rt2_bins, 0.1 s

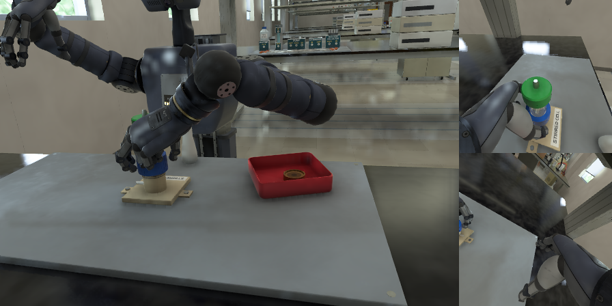R 518 -71 261, 0 0 -100, 100 0 0, 96, tips 15 -12 123, 21 106 124, 4 106 125, -13 107 122, -28 104 102. L 562 206 74, -39 -36 -85, -69 72 1, 62, tips 15 -8 125, 24 -85 125, 6 -85 125, -10 -41 61, -22 -40 55. Camera 1058 588 301, -86 -38 -35, -39 92 -6

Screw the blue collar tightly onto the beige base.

0 128 128 128 128 128 128 0 128 128 128 128 128 128 128 128 128 128 128 128 128 128 128 127 128 128 128 128 162 88 128 128 128 128 128 128 128 128 128 128 128 129 128 128 129
